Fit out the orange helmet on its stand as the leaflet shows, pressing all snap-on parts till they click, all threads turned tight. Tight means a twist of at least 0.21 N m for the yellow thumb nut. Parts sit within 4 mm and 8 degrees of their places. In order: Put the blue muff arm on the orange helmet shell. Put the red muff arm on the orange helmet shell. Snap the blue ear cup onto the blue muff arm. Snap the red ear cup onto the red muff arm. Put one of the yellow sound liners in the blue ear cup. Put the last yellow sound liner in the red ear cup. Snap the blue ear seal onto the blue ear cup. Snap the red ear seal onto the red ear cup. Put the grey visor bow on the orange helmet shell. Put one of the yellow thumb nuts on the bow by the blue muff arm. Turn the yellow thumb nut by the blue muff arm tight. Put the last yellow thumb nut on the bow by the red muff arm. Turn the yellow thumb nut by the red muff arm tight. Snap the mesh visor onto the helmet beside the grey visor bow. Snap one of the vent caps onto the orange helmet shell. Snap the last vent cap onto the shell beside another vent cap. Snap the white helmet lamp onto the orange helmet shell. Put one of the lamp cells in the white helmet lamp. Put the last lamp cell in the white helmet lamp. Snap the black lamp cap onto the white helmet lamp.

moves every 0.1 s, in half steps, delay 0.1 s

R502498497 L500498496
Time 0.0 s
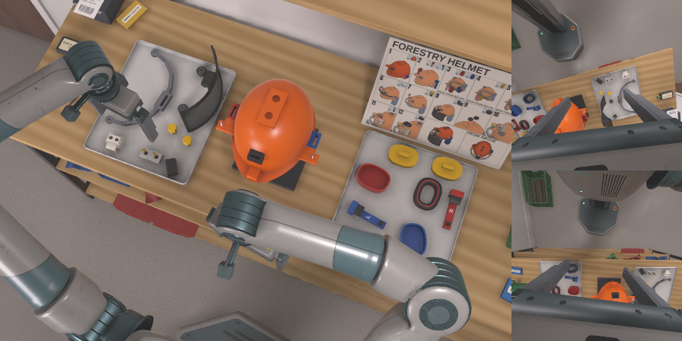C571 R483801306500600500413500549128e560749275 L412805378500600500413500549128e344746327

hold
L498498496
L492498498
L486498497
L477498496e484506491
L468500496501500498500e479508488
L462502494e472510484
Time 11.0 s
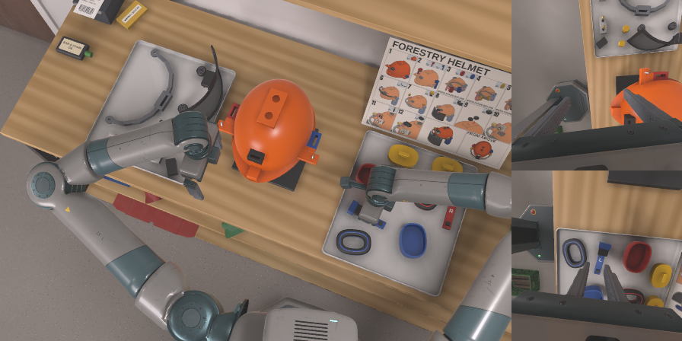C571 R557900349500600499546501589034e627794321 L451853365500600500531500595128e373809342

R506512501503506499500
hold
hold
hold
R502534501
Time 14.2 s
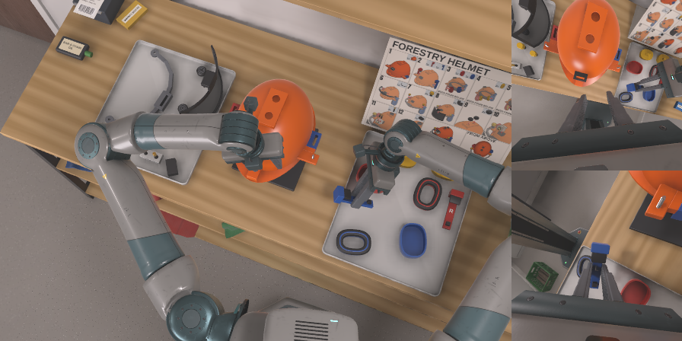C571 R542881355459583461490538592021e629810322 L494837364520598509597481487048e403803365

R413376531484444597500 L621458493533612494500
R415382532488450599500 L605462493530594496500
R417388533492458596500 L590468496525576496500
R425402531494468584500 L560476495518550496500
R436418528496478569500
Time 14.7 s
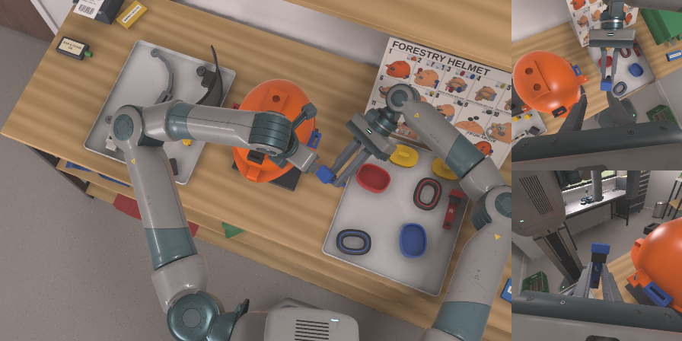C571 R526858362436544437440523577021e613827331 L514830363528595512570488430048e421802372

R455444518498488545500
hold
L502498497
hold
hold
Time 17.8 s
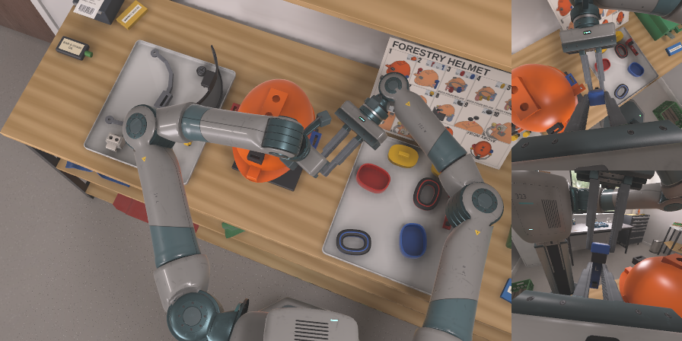C571 R520851364432530433433512574021e606831333 L519839365530595513567489426035e424808374

hold
hold
R502498497500500500500 L500498496
R503498499
R516492512e487490507
R530486524e480480512
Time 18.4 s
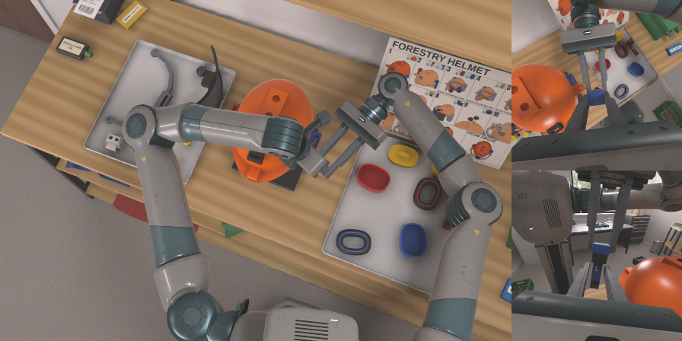C571 R520851364432530433433512573034e605831333 L519839365530595513567489427035e423808374

R542480535
R549480539503500499500 L505500496498496499500
R562492533512498495500 L515510490491474495500
R578510521522498489500 L530524483481448489500e516510504
R601538500532496484500 L545538482468418484500e524524507
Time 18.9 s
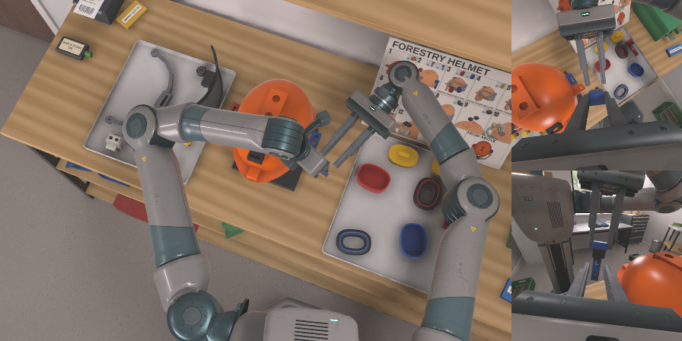C571 R529849371433533434433510573034e603825335 L520840365530595512571486431035e425809374

R623562485538496478500 L558548487458396481500
R639578473542496475500 L566560501453384482500
R644586469544496472500e619484436 L569568516451378489500
R646590465545494470500 L559568538453374498500
R645592463548490468500 L544564557456374509500
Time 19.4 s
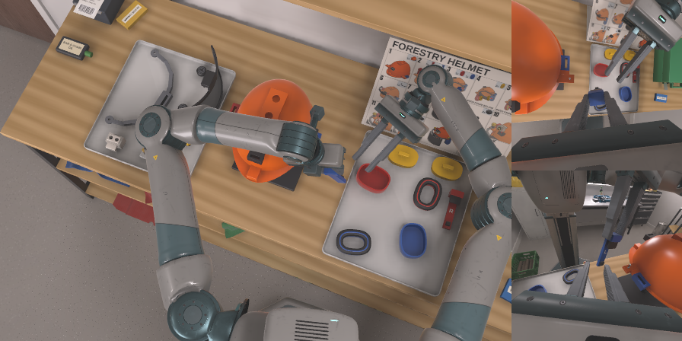C571 R553862369441558444432501573034e625822325 L531851365533594508594467500035e433816376

R643592462550484464500 L512546580460374521500
R642590461554480462500 L479530598466380531500
R639590461558474459500 L446510607473388535500e526466503
R636588462559468457500 L428502607482398536500e513440501
R636588462558462459500 L433510586489418531500e503450499
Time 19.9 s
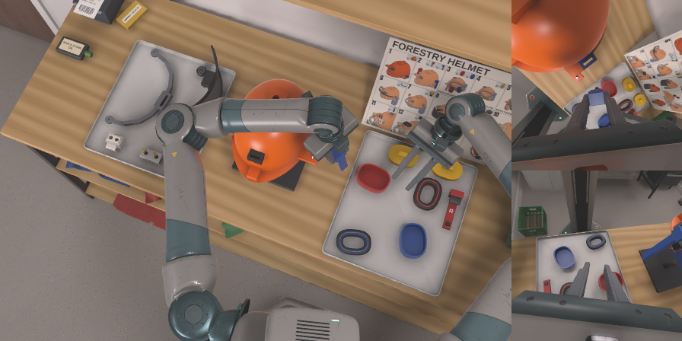C571 R581880363463586465423493564034e645820308 L531859382513599502566490575035e440813378

R636586462555460460500 L448524560494440522500e498474499
R634584463548460463500 L468526532498464512500
R626580463541464468500
R610570468531472474500 L493506505501492503500
R589556472523480479500e537512434
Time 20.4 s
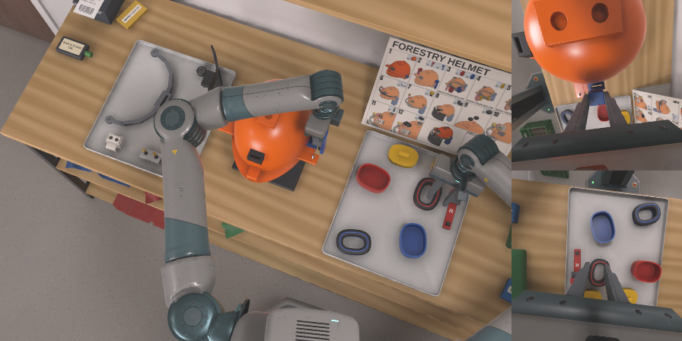C571 R607897356492599492409496540034e659821289 L523863392500600500538500593035e440810377

R558536482515488486500
hold
hold
hold
R499498497
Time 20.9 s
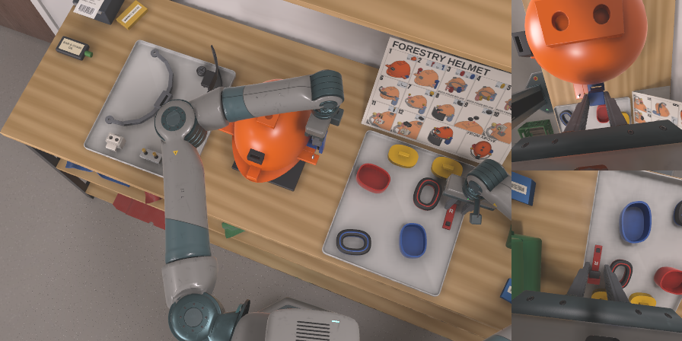C571 R616904354499600500406500533034e663822283 L522863392500600500537500593035e440811377

hold
hold
hold
L497498498
L494498499
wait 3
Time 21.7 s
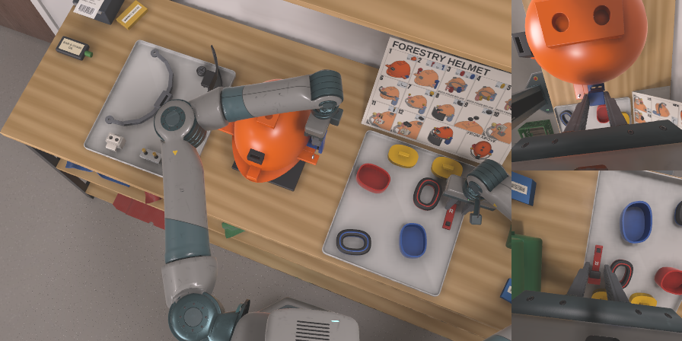C571 R617904354500600500406500534034e663822283 L522863392500600500537500593035e440811377

hold
L498502499
L498506499
L497510498
L497512498
L497514498
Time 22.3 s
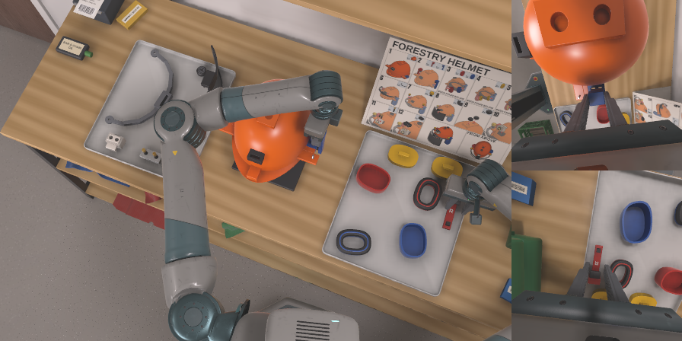C571 R616904354500600500406500534034e663822283 L522864392500600500537500593035e439811377

L497514498
L498514499
L498514499
L499514497
L498514496
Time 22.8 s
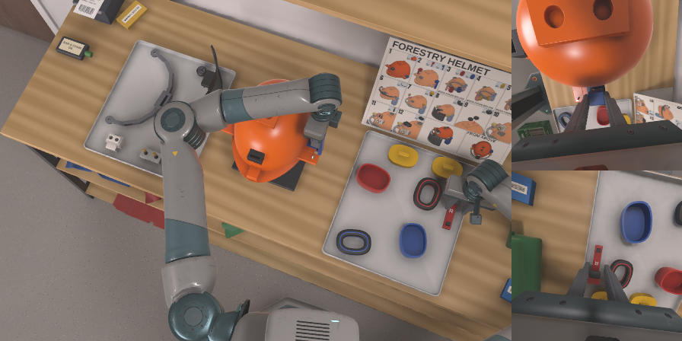C571 R616904354500600500406500534034e663822283 L522867392500600500537500593035e439813377

L498514496
L497514498
L498514499
L498514499
L498514499
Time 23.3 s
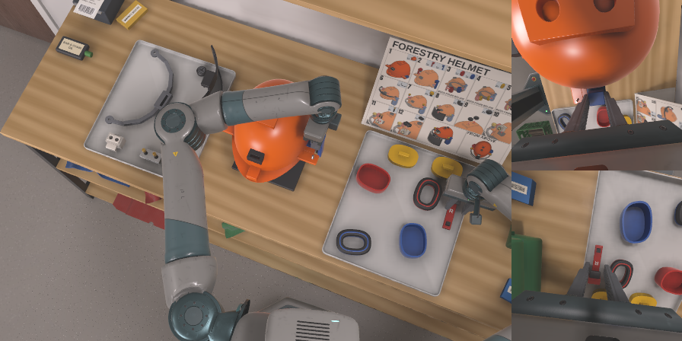C571 R616904354500600500406500534034e663822283 L522870392500600500537500593035e439815377

L498514499
L497512498
L497508498
hold
hold
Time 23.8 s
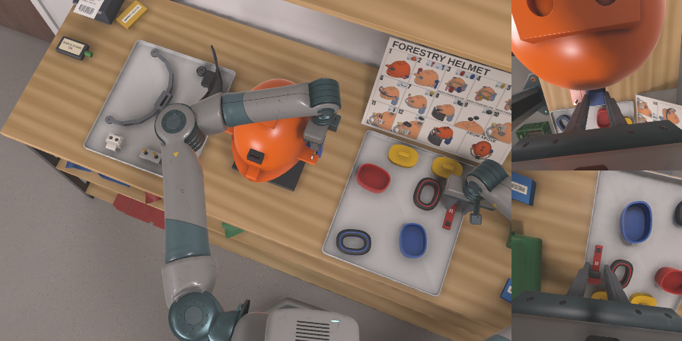C571 R616903354500600500406500534034e663822283 L522872392500600500537500593035e439816377

R499530502 L499502497498500499511
R498562503
R499580502500498500500
R497576501
R498552499
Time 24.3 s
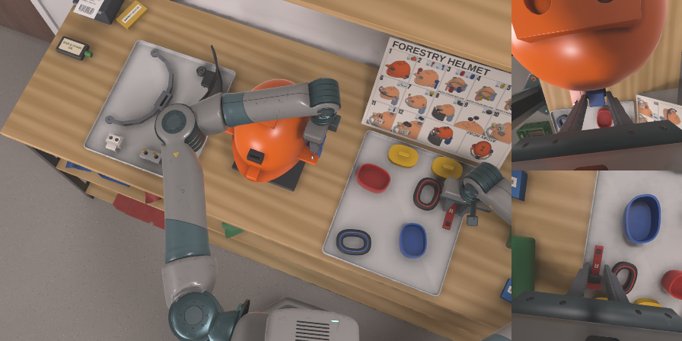C571 R616914354499600500406500533034e662827284 L522873392500600499537501593046e439817377

R499530497
R498512499
hold
hold
R498498499501500498483
